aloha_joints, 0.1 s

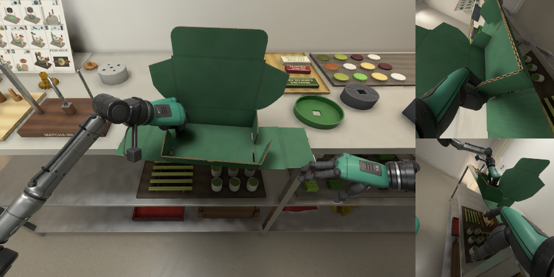R joints -13 46 17 106 105 -72 -71, 382 -292 836, 12 37 -92, 40 83 39, 95, tips 15 -8 124, 24 102 126, 7 102 126, -10 40 66, -22 39 60. L joints 33 32 -30 104 54 -58 -51, 557 89 881, 50 -1 -87, -23 96 -14, 0, tips 9 -39 123, 20 -49 125, 6 -52 125, -10 -43 56, -22 -41 51. Torso joints 252. Base. Head 0 41. Camera 131 -1 1303, 67 0 -74, 0 -100 0
[0.575, 0.550, -0.517, 1.820, 0.943, -1.020, -0.895, 0.00, 0.009, -0.039, 0.123, 0.020, -0.049, 0.125, 0.006, -0.052, 0.125, -0.010, -0.043, 0.056, -0.022, -0.041, 0.051, -0.232, 0.800, 0.295, 1.854, 1.827, -1.250, -1.245, 0.99, 0.015, -0.008, 0.124, 0.024, 0.102, 0.126, 0.007, 0.102, 0.126, -0.010, 0.040, 0.066, -0.022, 0.039, 0.060, 0.252, 0.000, 0.000, 0.000, -0.001, 0.722]

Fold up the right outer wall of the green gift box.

[0.572, 0.547, -0.525, 1.792, 0.951, -1.020, -0.910, 0.00, 0.019, -0.067, 0.110, 0.019, -0.034, 0.118, 0.005, -0.037, 0.117, -0.010, -0.044, 0.055, -0.021, -0.041, 0.052, -0.169, 0.817, 0.256, 1.801, 1.839, -1.271, -1.259, 0.99, 0.015, -0.008, 0.124, 0.024, 0.102, 0.126, 0.006, 0.102, 0.125, -0.010, 0.040, 0.066, -0.021, 0.039, 0.060, 0.252, 0.000, 0.000, 0.000, 0.000, 0.722]
